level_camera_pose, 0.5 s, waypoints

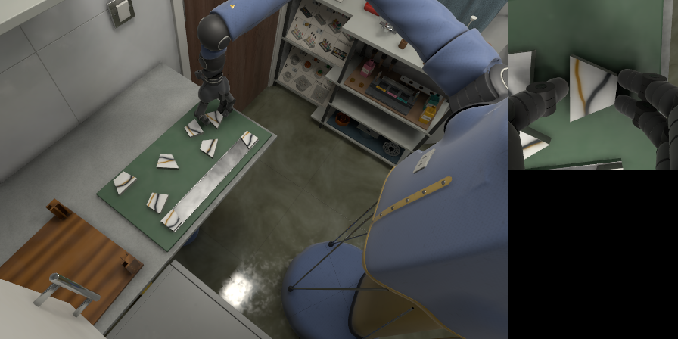R -65 951 759, 1 100 0, 75 -1 66, 51, tips 0 -38 177, 15 35 178, -15 35 178. Base. Camera 985, 7 87 49, 100 -8 0
R484738440501600500575499566051t500500500i500500500m500500500 B500500500

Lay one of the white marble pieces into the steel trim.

R484738440501600501575499566029t500527492i500479495m500479495
